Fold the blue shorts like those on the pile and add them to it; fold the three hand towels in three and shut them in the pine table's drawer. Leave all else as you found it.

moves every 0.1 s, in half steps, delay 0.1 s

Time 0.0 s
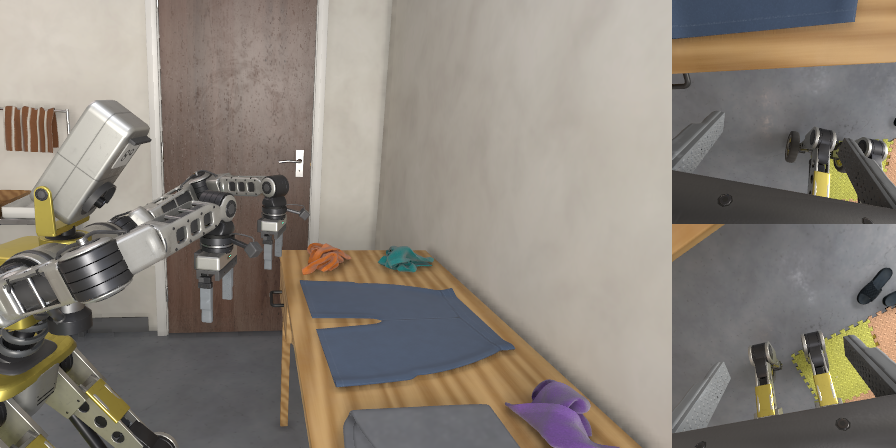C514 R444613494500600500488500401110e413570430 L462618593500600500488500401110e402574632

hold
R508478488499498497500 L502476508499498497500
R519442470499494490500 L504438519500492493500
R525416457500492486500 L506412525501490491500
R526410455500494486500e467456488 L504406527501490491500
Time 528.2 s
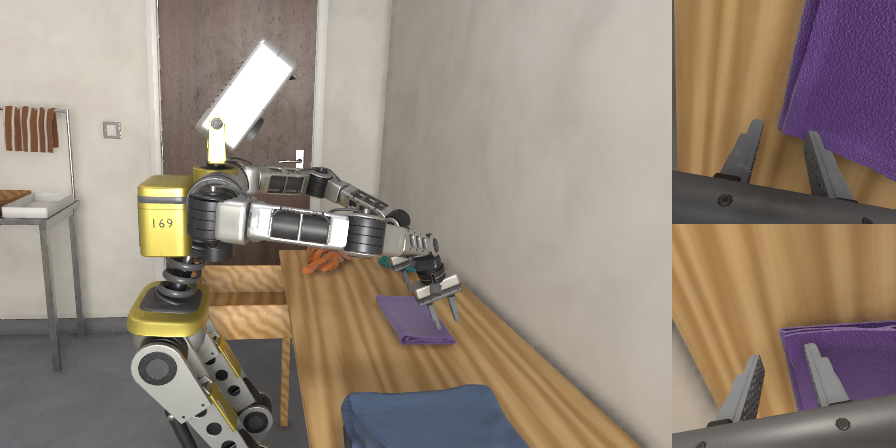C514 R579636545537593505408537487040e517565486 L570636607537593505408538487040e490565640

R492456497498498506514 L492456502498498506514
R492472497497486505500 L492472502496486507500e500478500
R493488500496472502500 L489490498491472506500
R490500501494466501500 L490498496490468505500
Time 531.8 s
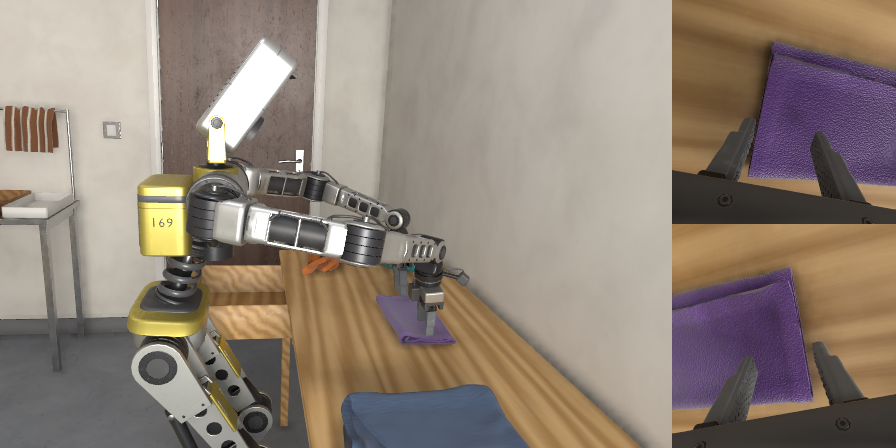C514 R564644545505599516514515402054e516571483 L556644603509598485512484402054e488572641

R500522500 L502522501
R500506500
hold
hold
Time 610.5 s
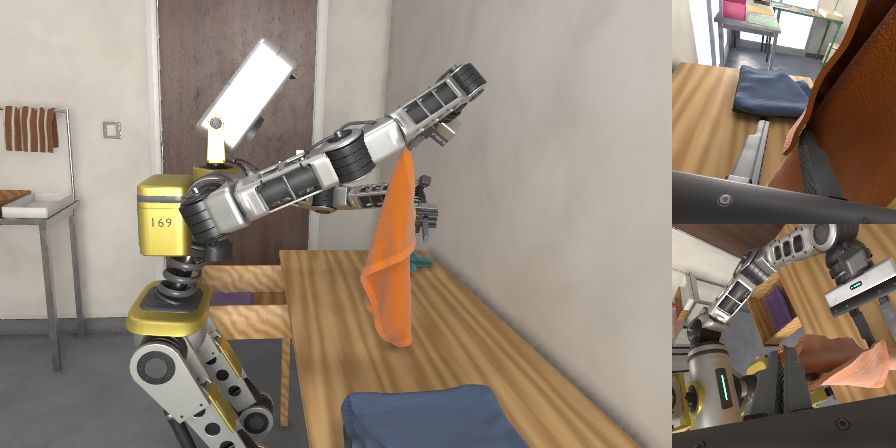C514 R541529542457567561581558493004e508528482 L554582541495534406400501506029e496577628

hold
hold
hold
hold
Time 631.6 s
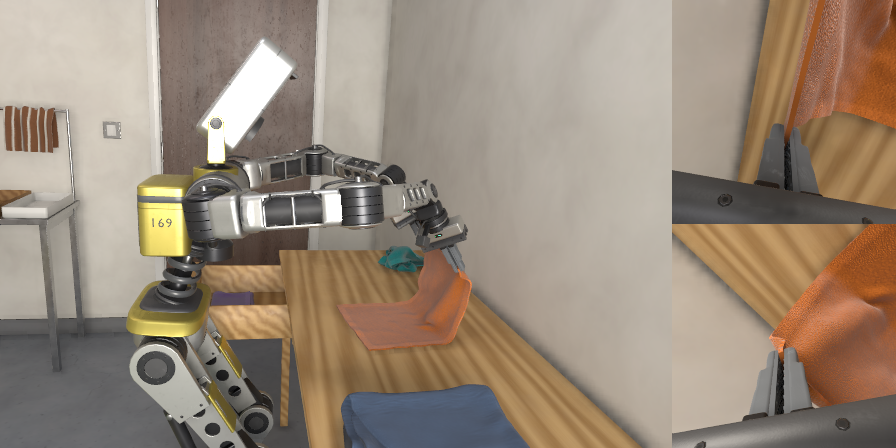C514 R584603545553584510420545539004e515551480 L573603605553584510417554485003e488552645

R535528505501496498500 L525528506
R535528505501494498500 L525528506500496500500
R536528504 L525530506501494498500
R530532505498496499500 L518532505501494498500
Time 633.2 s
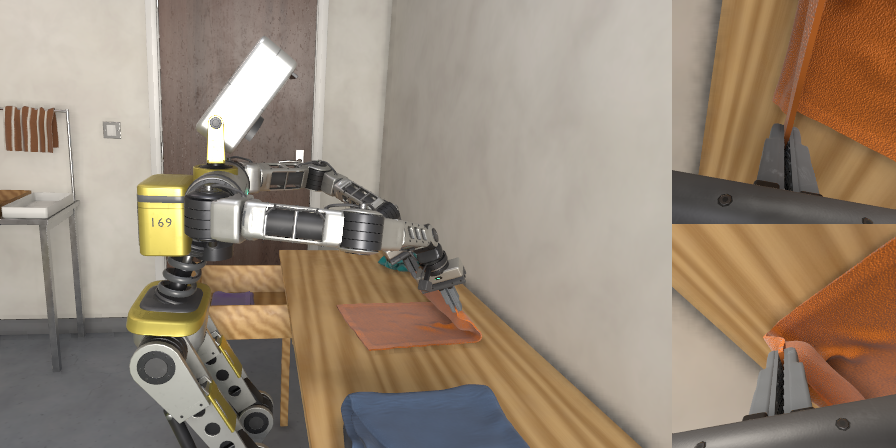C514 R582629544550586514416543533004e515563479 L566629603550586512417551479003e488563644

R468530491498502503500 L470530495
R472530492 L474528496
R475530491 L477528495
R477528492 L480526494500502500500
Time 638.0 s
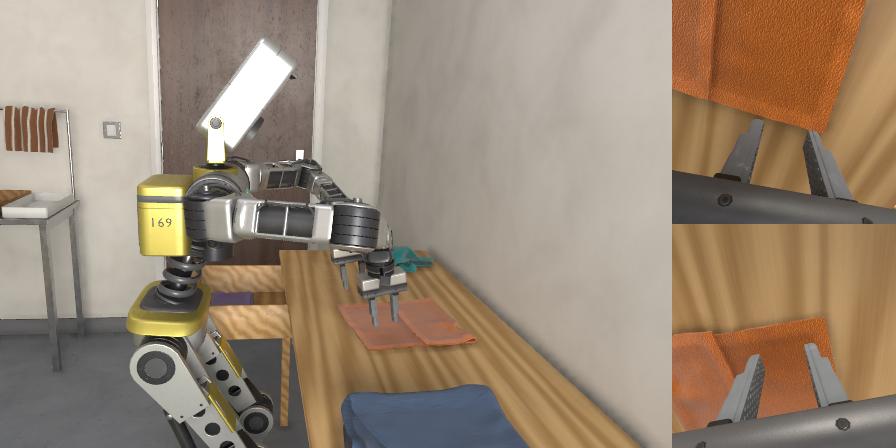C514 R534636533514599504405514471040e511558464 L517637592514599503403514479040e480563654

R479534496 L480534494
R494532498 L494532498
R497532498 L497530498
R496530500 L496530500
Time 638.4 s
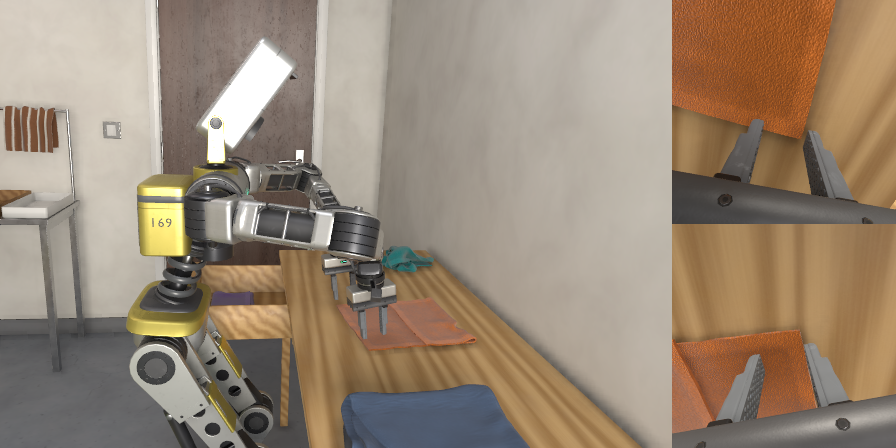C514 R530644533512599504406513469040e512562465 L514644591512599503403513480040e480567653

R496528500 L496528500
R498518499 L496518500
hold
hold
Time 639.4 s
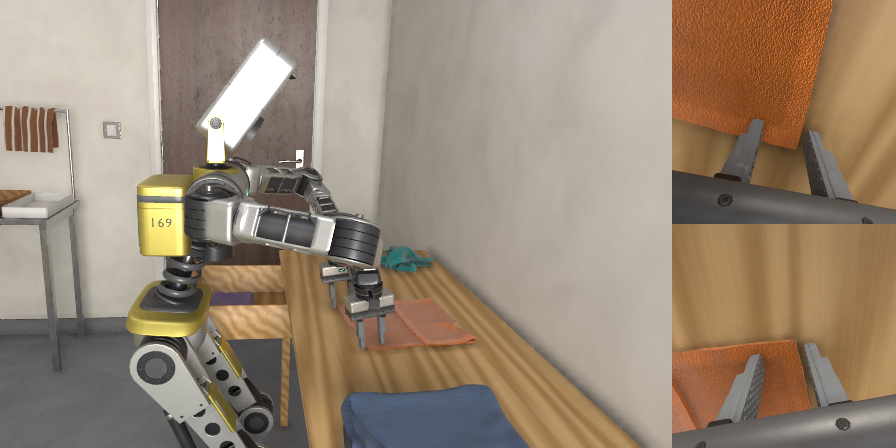C514 R530648533512599504406513469040e512565465 L513648591512599503403513480040e481570652

R500506500 L500506500
R500504500 L500506500
R502504501 L502506501
R502504501 L502506501
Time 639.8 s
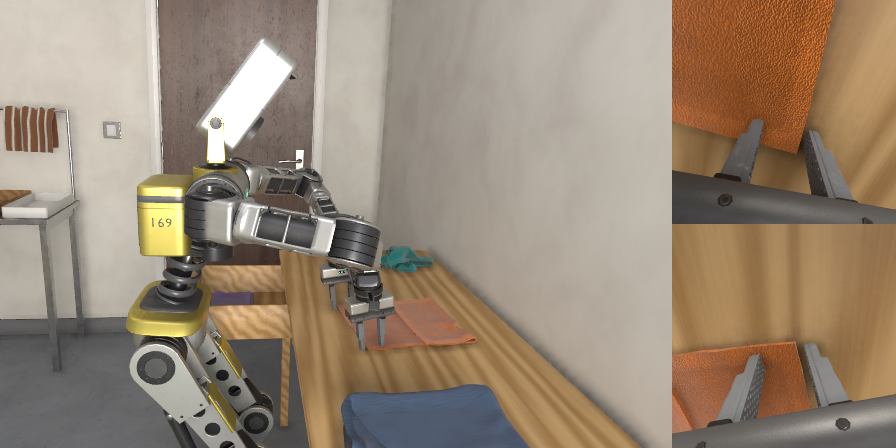C514 R530649532512599504406513469040e512565466 L513650591512599503403512480040e481570652

R502506501 L502508501
hold
hold
L502506501
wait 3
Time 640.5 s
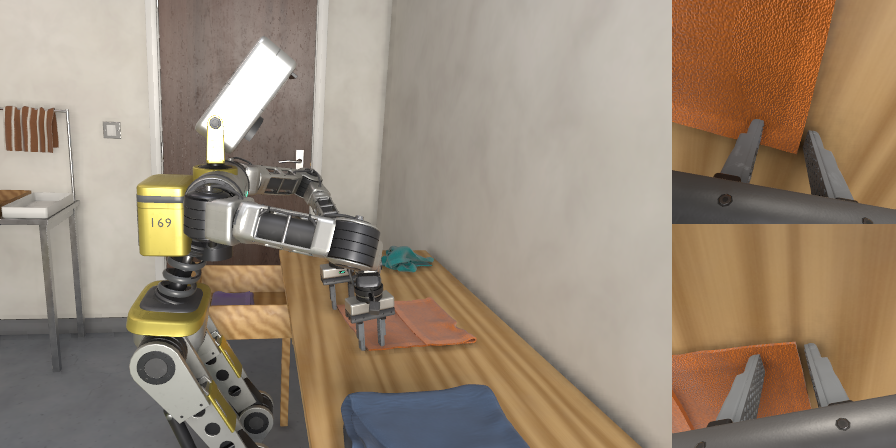C514 R530650533512599504406512469040e512565466 L513650591512599503403512480040e481570652

R500504500500500500480 L502506501501500498480
hold
L502504501
R502502501 L502502501500500500500
R502504501500500500490 L503504502500500500490
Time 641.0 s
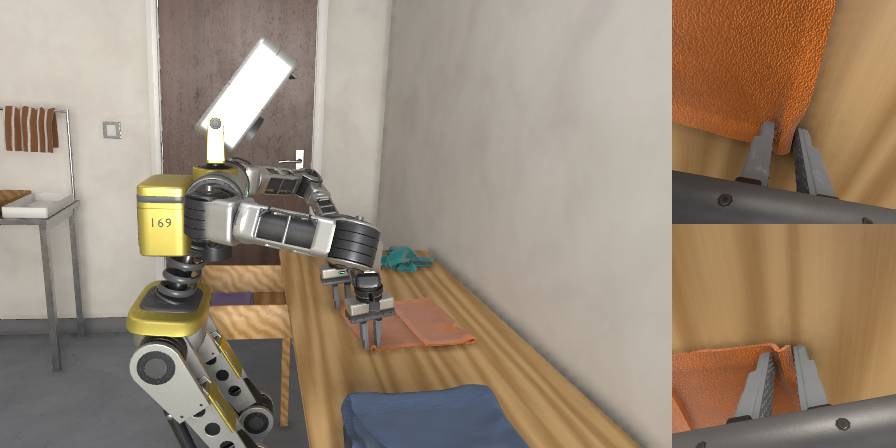C514 R530650533511599504406512469020e512565466 L513650591512599503403512480020e481570652

R502504501500500500490 L504504500500500500490
R500504500500500500495 L500504500500500500495
R500504500500500500495 L500506500500500500495
hold
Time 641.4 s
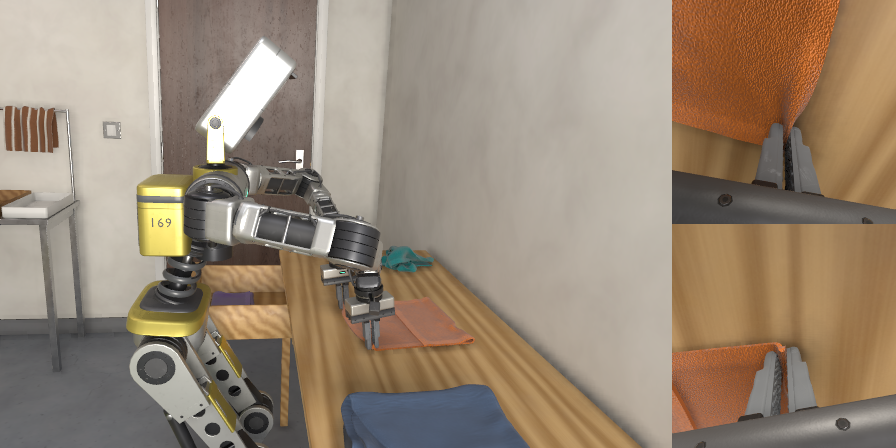C514 R530650533512599504406513469005e512565466 L514650591512599503403513480005e481570652

hold
hold
R500504500500500500490 L499506502500500500490
hold
hold
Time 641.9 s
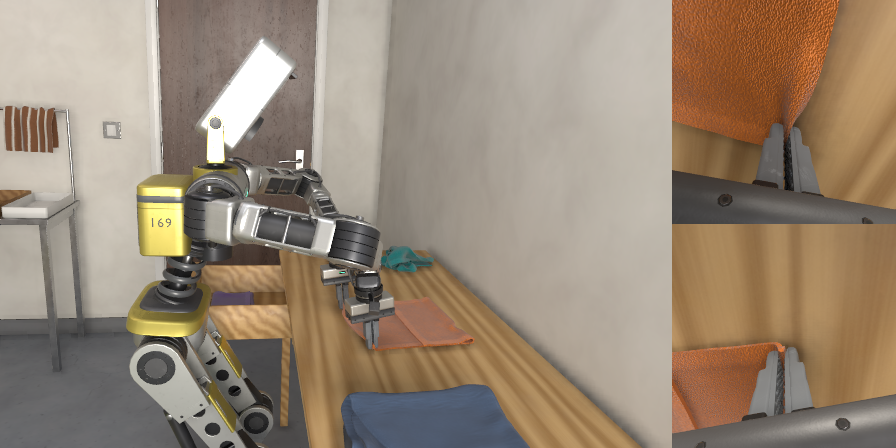C514 R530650533513599504406513469004e512565466 L514650591513599503403513480004e481570652

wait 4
R501494498501504503500 L500494500501496503500
R503482499 L502484501501492503500
R503476499499506502500 L504476500499490502500
R506472499499506502500 L504472500499490502500
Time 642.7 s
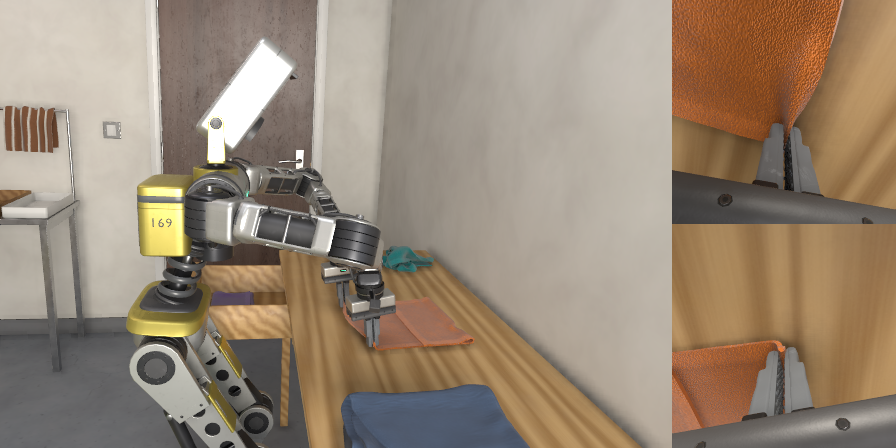C514 R531647533511599504405512472004e512564465 L514647591511599503404512475004e481569652

R513468501500504500500 L512468503500494500500
R521464504501502498500 L520464506501498498500
R523462505499502497500 L526462507502500497500
R524462503500502496500 L526464507
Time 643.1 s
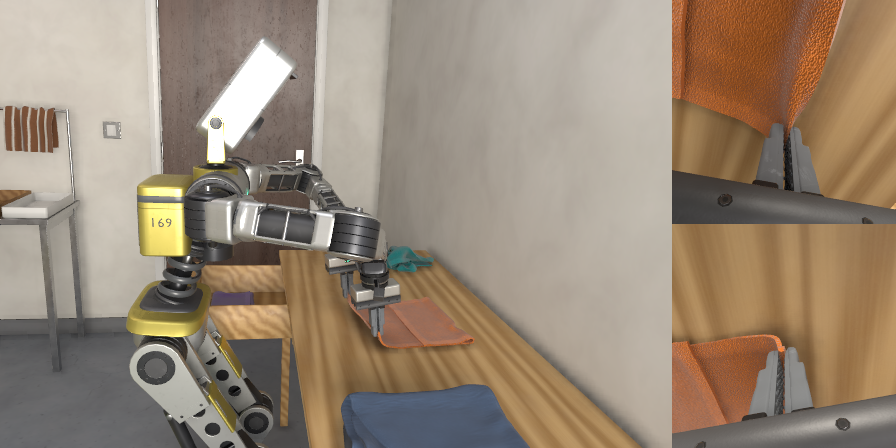C514 R534639533512599503404513474004e512560465 L518639592512599504404513473004e481566653

R523462505 L525462506499500497500
R526464504501500498500 L526464507500500496500
R531468508502500497500 L532468509500500496500
R536476506502502494500 L538476508500500496500
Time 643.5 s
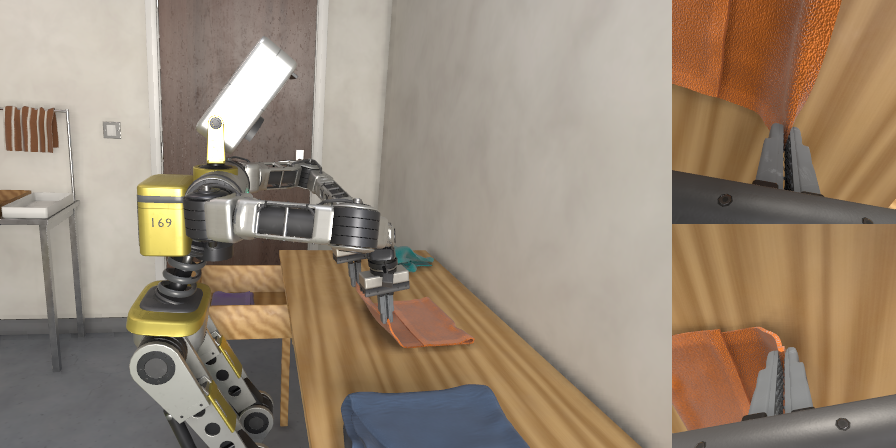C514 R540632535515599505405515474004e512557466 L524632594515599504405515474004e481562653

R538478508 L540478509502500494500
R540478509500502496500 L541478510
R541478507502502494500 L542478508502502494500e509484489
R537480505502500494500 L538480508
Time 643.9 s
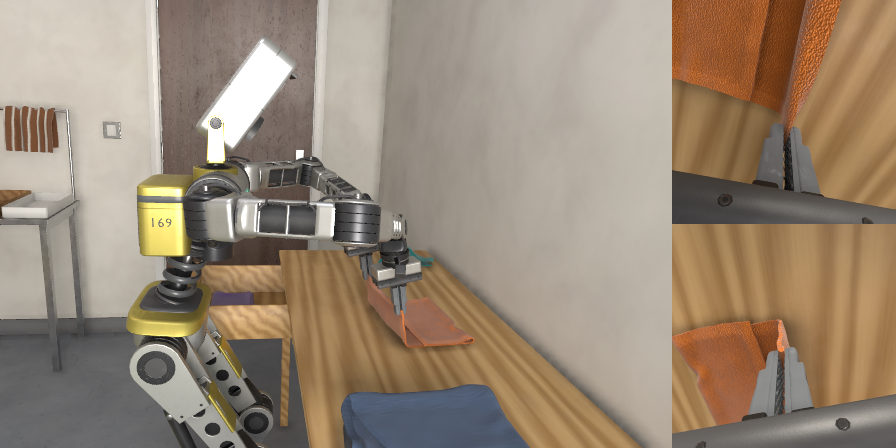C514 R549627536518598505405519476004e513556468 L533627596518598505405519475004e482560651

R523488505 L523488505502500497500
R508496503
L502500501
hold
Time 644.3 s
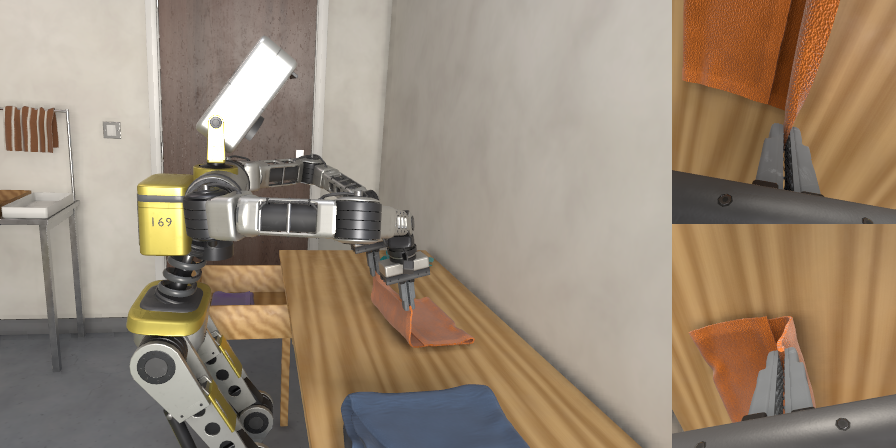C514 R552625537519598505405520475004e513555469 L536625597519598506405520475004e483559651

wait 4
R504500500 L503500499
R519502503501502498500 L521502504499500497500
R538502508500502496500 L541502507500500496500
R548502510502500494500 L548502510502500494500
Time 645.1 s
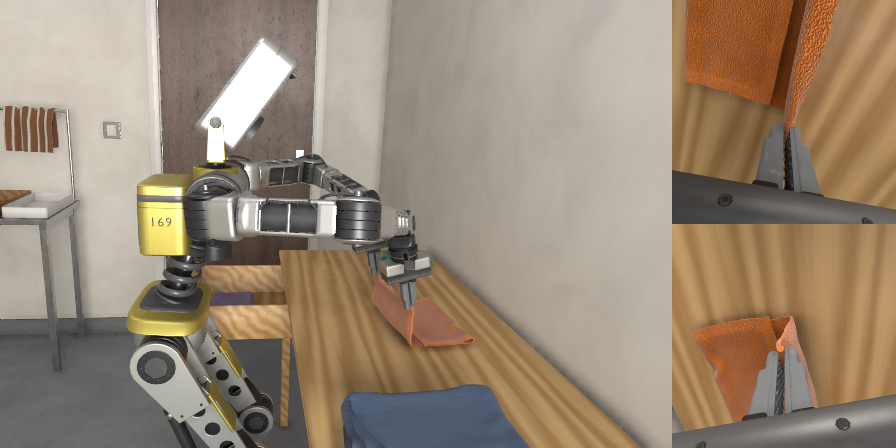C514 R554625537520598506405521476004e513556471 L539625597520598505405521475004e484559649

R548502510502500494500 L550502511502502494500
R547502508502502494500 L551502509500502493500
R547504508502502494500 L550502508500500493500
R542512508502500494500 L543510506502500494500
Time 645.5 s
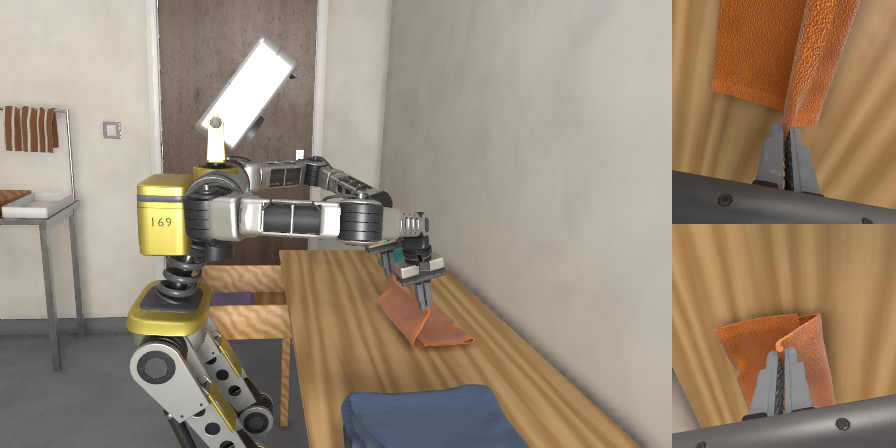C514 R566626540524597506406525477004e515558476 L551626599524597506406525476004e487561646

R538518508502500494500 L538518508502500494500
R536522506502500494500 L533524507502500494500
R535524505502500494500 L533522507502500494500
R535522505502500494500 L533522507502500494500e515506481
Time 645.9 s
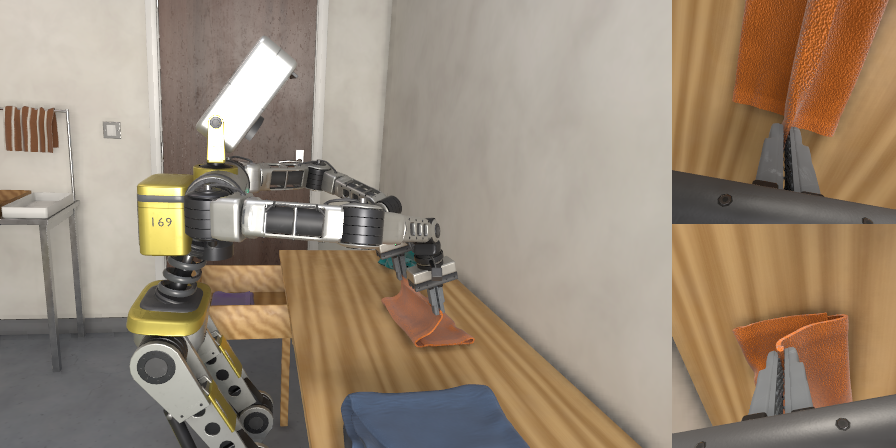C514 R573630541527596507407528477004e515562481 L558630601527596507407528476004e489564643

R532522506 L535522505502500494500
R527522506500500496500 L527522506
R521522504502500494500 L521524504500500496500
R519524503 L519522503
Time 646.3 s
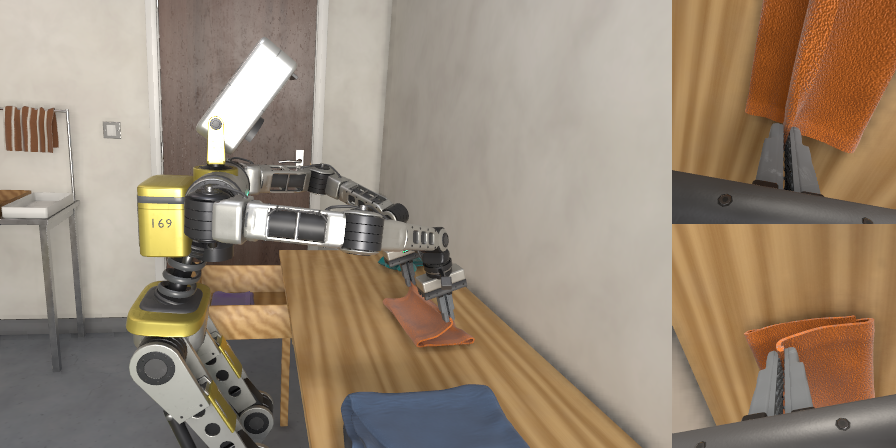C514 R579635542530595508408531477004e516566486 L564635602530595507408531477004e491566639

R519522503500502496500 L517522504502500497500
R517524504 L517524504502500497500
R517522504500500496500 L517522504500500496500
R513518501 L513518501
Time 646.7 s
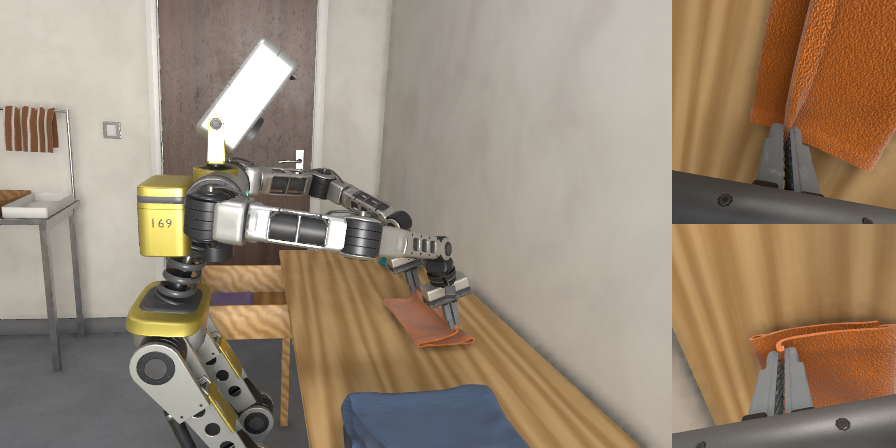C514 R584641543533594508409534477004e515570490 L568640603533594508409534477004e493569637

R511514502 L511514502
R509514501 L508514503
R506514502 L506514502
hold
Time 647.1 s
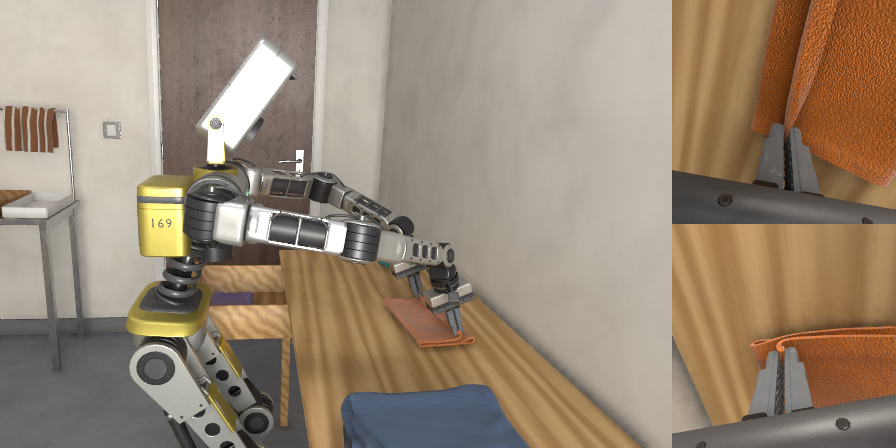C514 R585643543533594508409534477004e515572493 L570643603533594508409534477004e493571635

hold
hold
hold
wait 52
R503500502 L503500502
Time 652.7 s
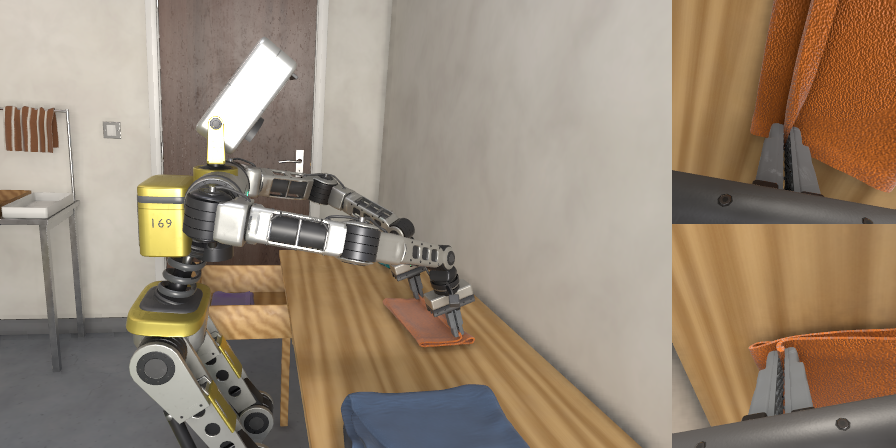C514 R585644543533594508409534477004e515572493 L570644603533594508409534477004e493571635

R507500504 L505500503
R507502504 L506502502501498498500
R505502503500500500518 L506502502503498499518
R505500503 L505500503
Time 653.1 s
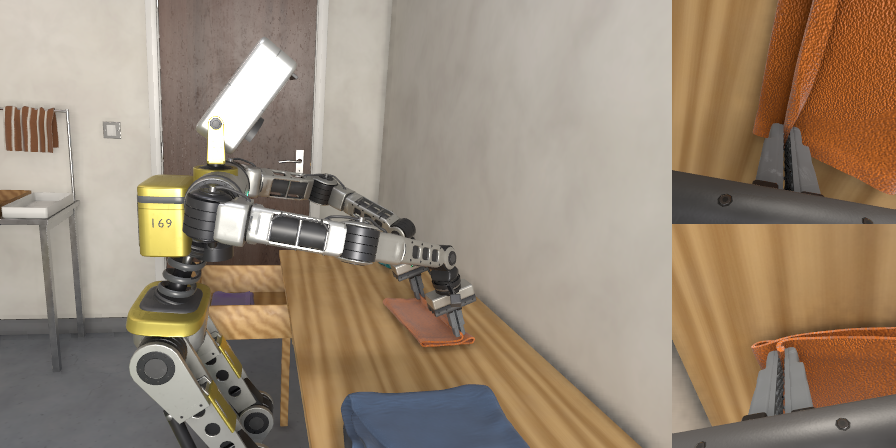C514 R587644544533594508409534477012e515573495 L572644604533594509409534476022e494571634

hold
hold
R500500500501500498510 L503498499500500500510
R507496500500500496500 L507494500500500496500
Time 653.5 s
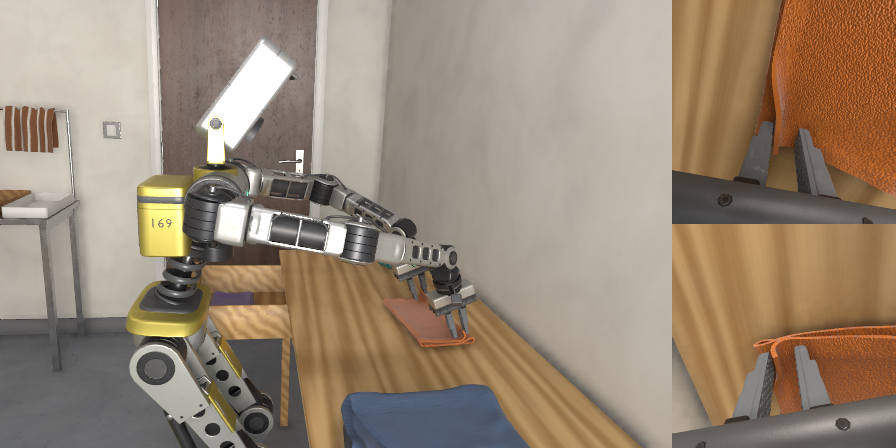C514 R587644544533594509409534477032e515573496 L572644604533594509409534477032e494571634

R513490501502500494500 L513490501500500493500
R515484502503500492500 L514486504502500494500
R512480503502500494500 L512482503502500494500
R511480502500500496500 L511480502502500494500
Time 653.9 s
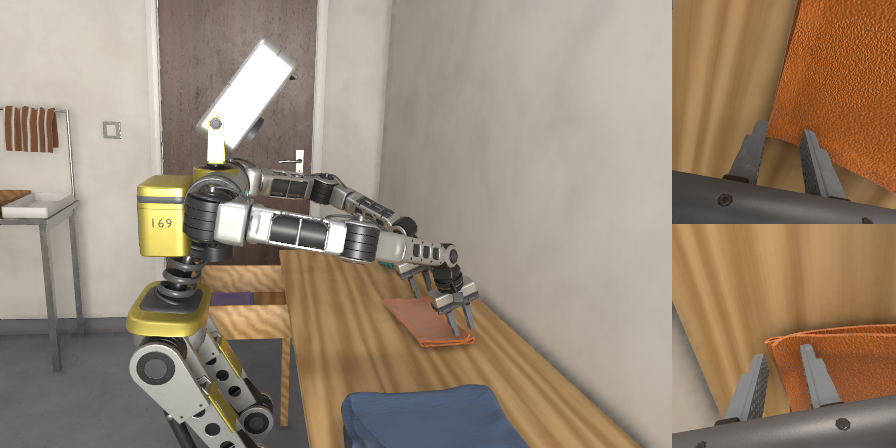C514 R590640545538592510411539478032e515572495 L575640604538592510411540477032e494570634

R511478502500500496508 L510478504500500496508
R504470500500500500500 L503470502500500500500
R497460498500500504500 L496460500500500504500
R494454498498500506500 L494454498498500506500
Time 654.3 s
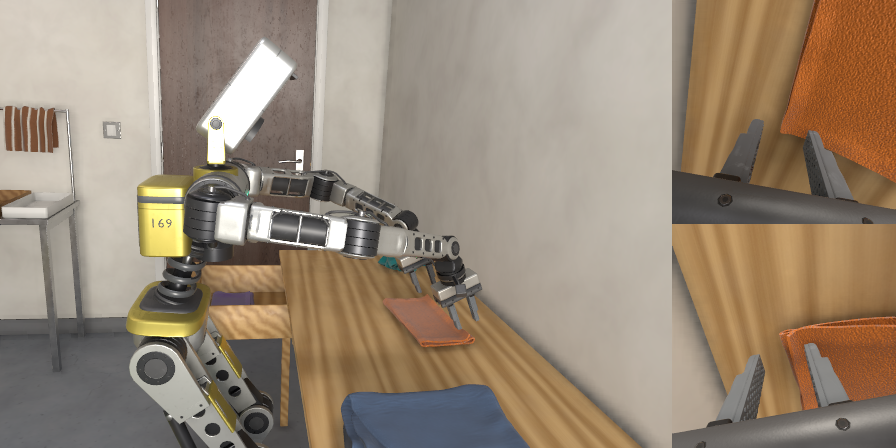C514 R591634545538592510411539478040e515568495 L575634605538592510411539477040e494567635

R492456497498496506514 L493458500497498508514e502472501
R493472500495484504500 L491472499494486506500
R491490499494474501500 L490488496491474504500
R490498501493468500500 L490500496488468504500
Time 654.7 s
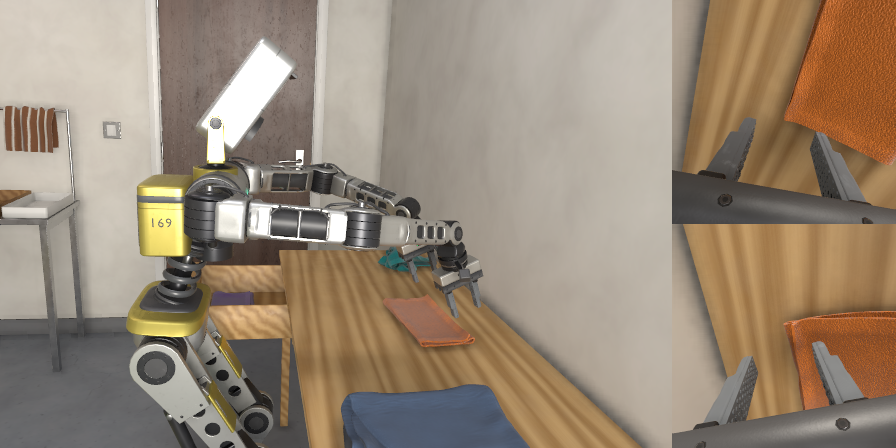C514 R589628545534593511414536464054e516565493 L573628604533594509413534464054e494563635

R491496499493466500500 L492500497486468503500
R493498500493466500500 L490498496486468503500
R490498501494466498500 L489498498486466503500
R490498501494466498500 L490498496487466501500
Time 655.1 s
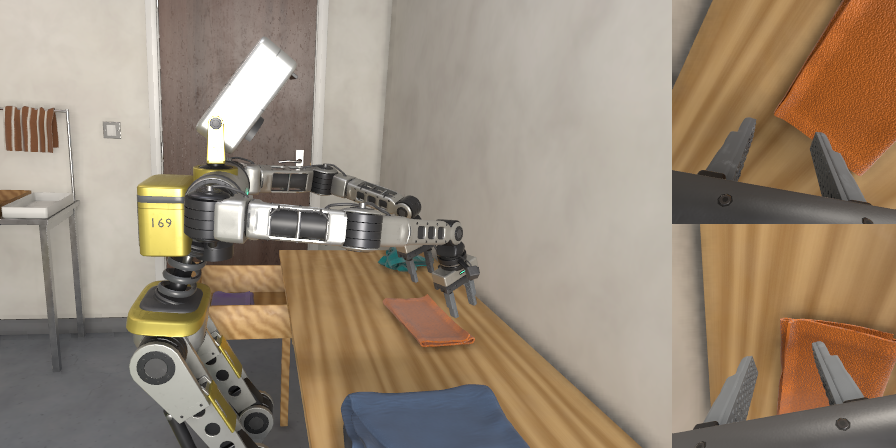C514 R587628544531594514426534442054e516565490 L571628604529595507425527440054e494564635

R491496499494466498500 L490498496489468502500
R491498499493466500500 L490498496488468504500
R491498499493466500500 L492498497486468503500
R491498499493466500500 L492498497487468501500
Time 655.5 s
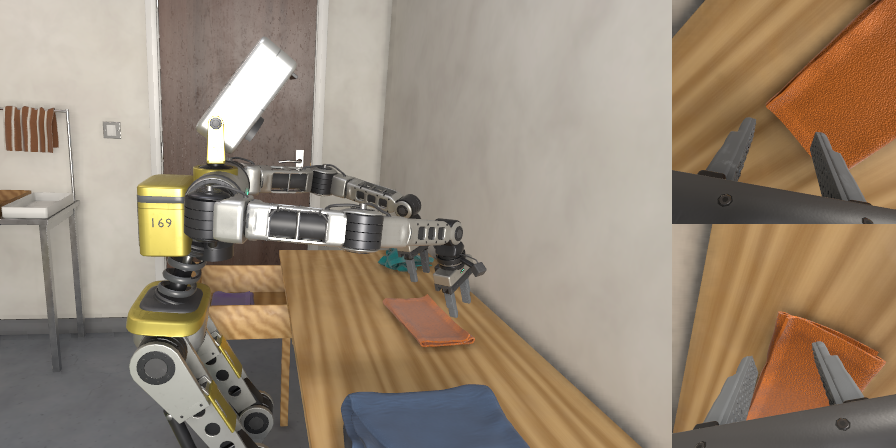C514 R585627544528594517441531425054e516564488 L570627603526596505439520423054e494565636

R489500498493466500500 L490498496489468502500e498496503
R489504498493466500500 L490504496488468504500e499496502
R490508501494466498500 L492508495486468503500
R490512501494466498500 L490512496486466503500
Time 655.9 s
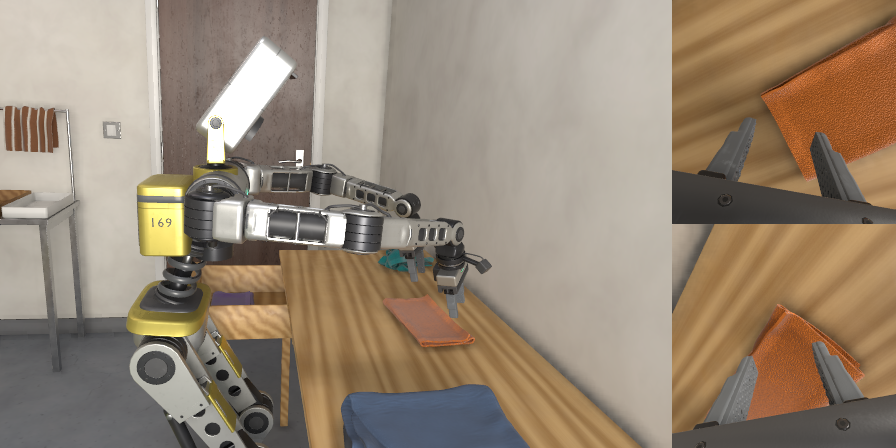C514 R583628544524595519463527411054e516565487 L568628602523597502459511409054e493565637

R490512501491466499500 L490512496486466503500
R491512499491468499500 L490512496487468501500
R489512498493468500500 L493510496487468501500
R489512498493466500500 L493510496488468504500
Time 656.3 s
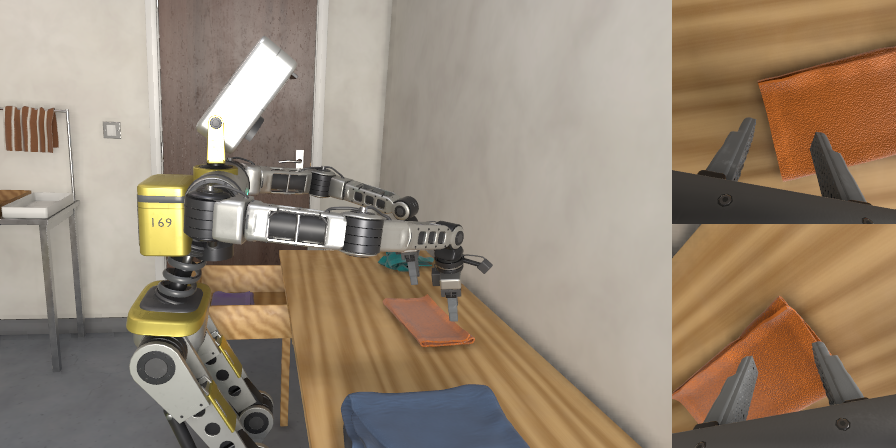C514 R581630544520596519486522403054e516566487 L566630601522598498483502401054e492567638

R491512499494466498500 L492512495488468504500
R491512499494466498500 L490512496487468501500
R490510496493466500500 L492510497487468501500
R489510498493466500500 L493510496488468504500
